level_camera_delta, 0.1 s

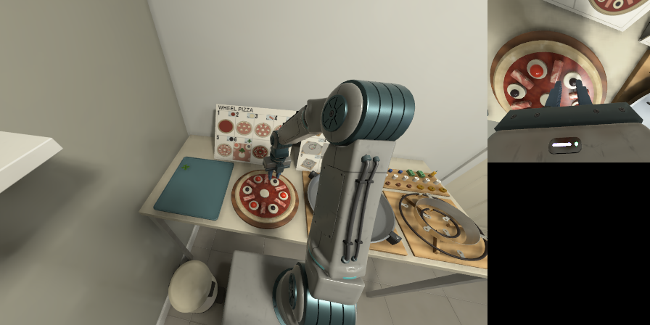R 142 605 486, 0 100 0, 98 0 21, 28. Base. Head 8 46. Camera 673, 0 72 69, 100 0 0

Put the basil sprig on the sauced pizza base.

R455490512503483501525 B500500500
